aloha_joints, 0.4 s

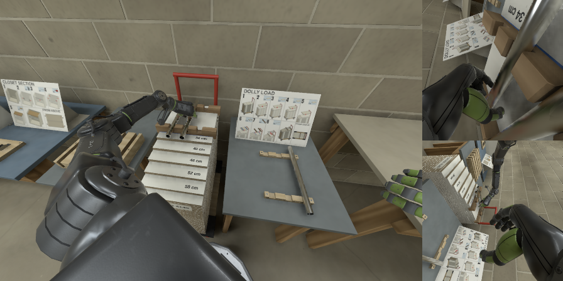R joints 95 82 -78 127 139 -46 -97, 384 -163 385, 64 45 -63, -45 88 17, 57, tips 15 11 124, 21 83 125, 3 82 126, -12 82 122, -28 84 110. L joints 31 70 -29 64 113 -48 -105, 535 575 137, 53 30 -80, -50 86 -1, 29, tips 15 -16 124, 15 -77 125, 7 -43 73, -10 -40 64, -21 -39 58. Torso joints 364. Base. Head 39 46. Camera 84 52 634, 54 44 -72, 63 -78 0
[0.539, 1.227, -0.512, 1.109, 1.967, -0.837, -1.836, 0.31, 0.015, -0.016, 0.124, 0.015, -0.077, 0.125, 0.007, -0.043, 0.073, -0.010, -0.040, 0.064, -0.021, -0.039, 0.058, 1.654, 1.432, -1.360, 2.210, 2.422, -0.805, -1.685, 0.59, 0.015, 0.011, 0.124, 0.021, 0.083, 0.125, 0.003, 0.082, 0.126, -0.012, 0.082, 0.122, -0.028, 0.084, 0.110, 0.364, 0.000, 0.000, 0.000, 0.680, 0.799]

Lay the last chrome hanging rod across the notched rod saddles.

[0.545, 1.234, -0.512, 1.119, 1.962, -0.841, -1.822, 0.31, 0.015, -0.016, 0.124, 0.015, -0.078, 0.125, 0.007, -0.043, 0.074, -0.010, -0.040, 0.066, -0.021, -0.040, 0.058, 1.654, 1.432, -1.360, 2.210, 2.422, -0.805, -1.685, 0.59, 0.016, 0.010, 0.124, 0.021, 0.083, 0.125, 0.003, 0.082, 0.126, -0.012, 0.083, 0.122, -0.027, 0.084, 0.110, 0.364, 0.000, 0.000, 0.001, 0.679, 0.799]
